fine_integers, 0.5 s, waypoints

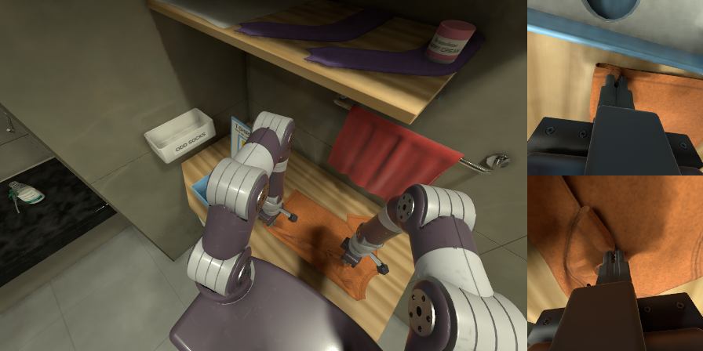R 379 -70 875, -1 0 -100, 99 -12 -1, 3. L 341 243 873, 0 0 -100, 99 -11 0, 4. Base. Head 35 52. Camera 4 44 1695, 50 35 -79, 57 -82 0
37931,-7013,87503,-23472,-20842,97,310,34114,24343,87274,23343,20989,59,422,0,0,0,6096,9091

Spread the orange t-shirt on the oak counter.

39172,-7075,87330,-23398,-20940,74,1412,34462,24271,87238,23263,21091,75,1923,-36,20,-3,6089,9089
